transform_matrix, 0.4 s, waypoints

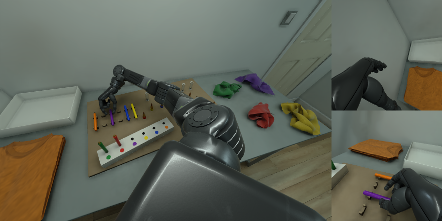R 510 -296 858, -40 41 -82, 60 79 10, 13, tips 15 27 125, 15 66 126, 6 44 74, -10 41 66, -22 39 59. L 524 152 1372, 0 0 -100, -100 0 0, 96, tips 15 12 123, 21 -106 124, 4 -106 125, -13 -107 122, -28 -104 102. Base. Head -61 48. Camera 55 -70 1370, 29 -58 -76, -87 -49 4
right matrix: -0.688 0.603 -0.404 0.510 0.453 0.791 0.410 -0.296 0.567 0.099 -0.818 0.858; gripper: 0.013; thumb: 0.015 0.027 0.125; index: 0.015 0.066 0.126; middle: 0.006 0.044 0.074; ring: -0.010 0.041 0.066; little: -0.022 0.039 0.059
left matrix: 0.001 -1.000 -0.004 0.524 -1.000 -0.001 0.000 0.152 0.000 0.004 -1.000 1.372; gripper: 0.096; thumb: 0.015 0.012 0.123; index: 0.021 -0.106 0.124; middle: 0.004 -0.106 0.125; ring: -0.013 -0.107 0.122; little: -0.028 -0.104 0.102
base: 0.000 0.000 0.000
head: -1.056 0.833

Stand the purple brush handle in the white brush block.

right matrix: -0.692 0.602 -0.399 0.510 0.449 0.791 0.415 -0.296 0.565 0.108 -0.818 0.835; index: 0.016 0.066 0.125; little: -0.022 0.039 0.058
left matrix: 0.001 -1.000 -0.003 0.524 -1.000 -0.001 0.000 0.152 0.000 0.003 -1.000 1.372
head: -1.053 0.831
